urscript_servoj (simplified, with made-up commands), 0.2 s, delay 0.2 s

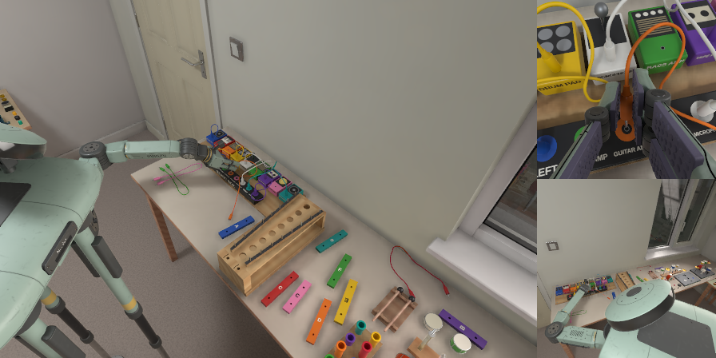R joints -21 87 90 106 120 49 -37, 742 -410 82, 40 -62 -67, -84 -54 0, 11. Torso joints 569. Base. Camera -392 -653 1108, 71 5 -70, 7 -100 -1
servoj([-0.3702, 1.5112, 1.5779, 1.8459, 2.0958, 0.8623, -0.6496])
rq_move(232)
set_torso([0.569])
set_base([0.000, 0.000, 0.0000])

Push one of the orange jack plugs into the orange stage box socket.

servoj([-0.3810, 1.4903, 1.5954, 1.8577, 2.1264, 0.8535, -0.6592])
rq_move(241)
set_base([0.000, 0.000, -0.0001])
